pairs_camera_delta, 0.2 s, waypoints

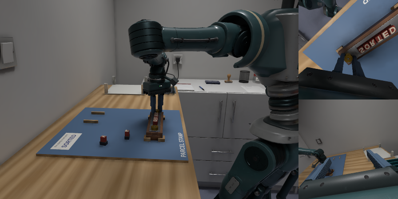R 294 -285 1118, -100 6 1, -1 -25 97, 110. L 31 42 932, -1 96 29, -82 16 -55, 23. Base. Camera 363, 1 -96 -29

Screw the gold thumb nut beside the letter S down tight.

L: position x=+0 y=+0 z=-1 grip=-6 | base forward=+0 left=+0 turn_left=-0.1
